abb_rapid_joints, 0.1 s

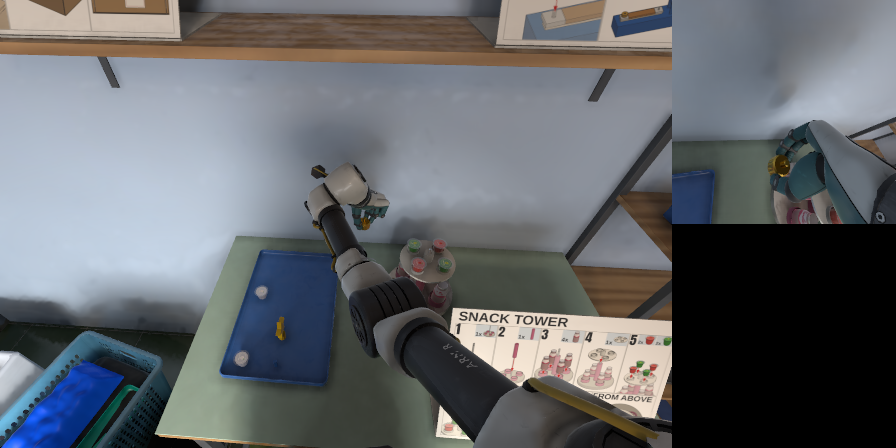R joints 48 1 45 -32 -74 64, 654 -326 203, 0 0 -100, 49 -87 0, 24, tips 15 26 124, 24 66 125, 6 65 125, -10 43 56, -22 42 51. Torso joints 454. Base. Head -20 43. Camera 82 -32 801, 68 -25 -69, -35 -94 0
MoveAbsJ [48.0,0.7,44.5,-32.4,-73.9,64.2], vmax, fine, tool0;
g_MoveTo 24.4;
Set_thumb [15.3,25.8,124.3];
Set_index [23.7,65.6,124.9];
Set_middle [6.3,64.9,124.9];
Set_ring [-10.1,43.4,55.5];
Set_little [-22.0,41.5,50.6];
Set_torso [453.7];
Set_base [0.0,0.0,0.0];
Set_head [-20.2,43.1];

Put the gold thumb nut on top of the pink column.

MoveAbsJ [46.8,1.2,49.6,-30.4,-75.6,59.1], vmax, fine, tool0;
g_MoveTo 9.9;
Set_thumb [15.4,39.0,121.2];
Set_index [22.9,61.0,123.8];
Set_middle [6.0,56.9,121.9];
Set_ring [-10.4,43.0,55.6];
Set_little [-21.5,41.3,51.0];
